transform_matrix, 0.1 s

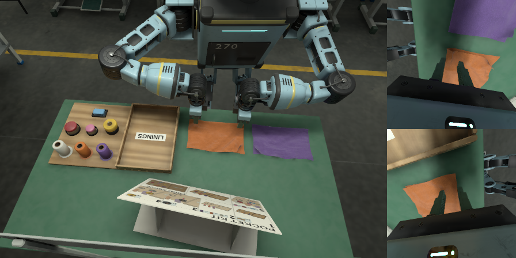R 351 -183 50, 0 0 -100, -99 13 0, 30. L 375 8 49, 0 -1 -100, 99 -14 0, 30. Base. Camera 947 -206 920, -52 1 -85, 1 100 0
right matrix: -0.126 -0.992 -0.001 0.351 -0.992 0.126 0.001 -0.183 0.000 0.001 -1.000 0.050; gripper: 0.030
left matrix: 0.141 0.990 0.004 0.375 0.990 -0.141 -0.008 0.008 -0.007 0.005 -1.000 0.049; gripper: 0.030
base: 0.000 0.000 0.000

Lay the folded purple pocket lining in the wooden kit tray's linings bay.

right matrix: -0.125 -0.992 -0.002 0.353 -0.992 0.125 0.000 -0.156 0.001 0.001 -1.000 0.083; gripper: 0.036
left matrix: 0.141 0.990 0.003 0.377 0.990 -0.141 -0.007 0.033 -0.007 0.004 -1.000 0.081; gripper: 0.036
